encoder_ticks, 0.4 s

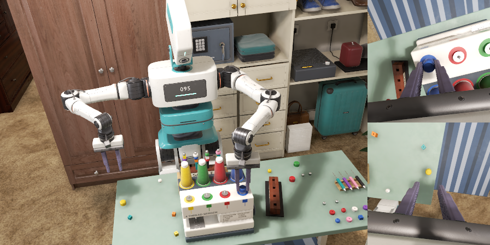R joints 105 85 -104 124 -88 91 -141, 342 -376 232, 0 0 -100, 0 -100 0, 45. L joints 90 25 -89 66 -90 91 -146, 579 169 226, 0 0 -100, -13 -99 0, 28. Torso joints 394. Base. Camera 1663 -105 1270, -84 5 -54, 11 99 -9
3248,3016,869,3462,1044,3080,448,45,3073,2327,1038,2797,1019,3085,384,28,394,0,0,2048

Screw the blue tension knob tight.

3249,3016,870,3462,1045,3082,448,45,3088,2326,1014,2796,1038,3074,914,38,393,0,0,2048
